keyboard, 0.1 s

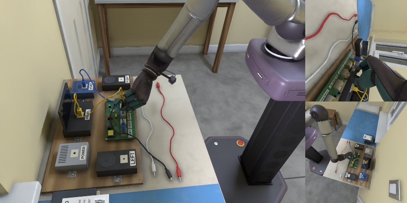R -79 580 605, -77 64 -7, 11 3 -99, 1, tips 16 36 125, 16 58 125, 7 45 62, -10 43 55, -22 42 51. Base. Camera 656, 2 68 74, 100 -3 0

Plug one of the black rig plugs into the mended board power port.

> a1 s1 x1
